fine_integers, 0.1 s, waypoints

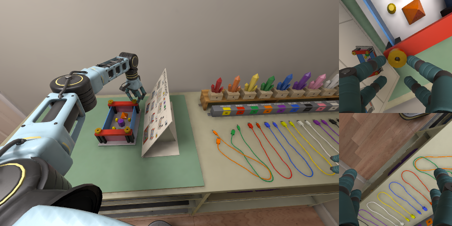R 431 -339 274, 0 0 -100, 24 97 0, 112, tips 19 -66 131, 19 66 131, -19 66 131, -19 -66 131. L 579 474 117, 0 0 -100, 5 100 0, 29, tips 19 24 131, 19 -22 131, -19 -22 131, -19 22 131. Base. Head 27 45. Camera 127 37 601, 63 32 -71, 45 -89 0
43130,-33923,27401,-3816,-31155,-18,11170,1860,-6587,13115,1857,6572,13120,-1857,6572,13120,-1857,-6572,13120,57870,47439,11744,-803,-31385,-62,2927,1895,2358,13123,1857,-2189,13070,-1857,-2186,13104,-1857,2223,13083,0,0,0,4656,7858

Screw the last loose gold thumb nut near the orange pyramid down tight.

43124,-33915,27402,-3816,-31152,-53,11170,1860,-6583,13116,1857,6567,13123,-1857,6567,13123,-1857,-6567,13123,57805,47581,11541,-810,-31386,-57,1249,1863,1379,12764,1857,-749,12525,-1857,-648,12509,-1857,727,12538,-52,63,2,4767,7858
